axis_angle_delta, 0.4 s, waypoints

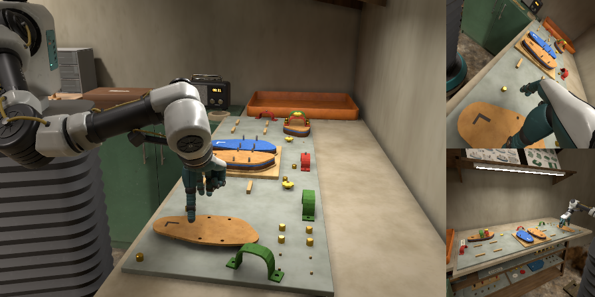R 443 -464 66, 1 1 -100, 35 94 1, 96, tips 15 -12 123, 24 106 124, 7 106 126, -10 40 66, -21 39 60. Base. Camera 381 -1162 429, 15 93 -33, 99 -16 -1

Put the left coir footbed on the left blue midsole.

position: -1.2 -3.0 -0.3; rotation: 0.30 0.93 0.20 0.3; thumb: 0.0 0.0 0.0; index: 0.0 0.0 0.0; middle: 0.0 0.0 0.0; little: 0.0 0.0 0.0
base: 0.0 0.0 0.0
